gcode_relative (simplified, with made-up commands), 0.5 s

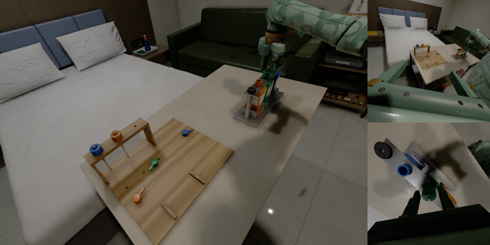R -20 -705 172, -1 -1 -100, -15 99 -1, 43. L 395 108 425, 14 -93 -35, -99 -13 -6, 110. Base. Camera 350 -117 509, -1 -74 -67, -99 12 -12

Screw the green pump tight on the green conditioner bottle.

T1 G91 G1 X-0.1 Y0.1 Z0.0 A0.1 B0.2 C59.8 S43.5
